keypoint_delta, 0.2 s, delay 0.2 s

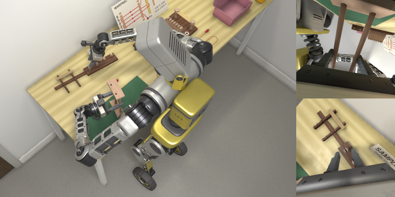R -240 1470 983, -41 91 -8, -20 0 98, 36. L -71 1433 733, 88 0 47, -47 0 88, 72. Base. Camera 1557, 6 89 46, 100 -6 0

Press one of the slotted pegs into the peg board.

R498505499499499504500499495 L500500500504499493496500507 B500500500
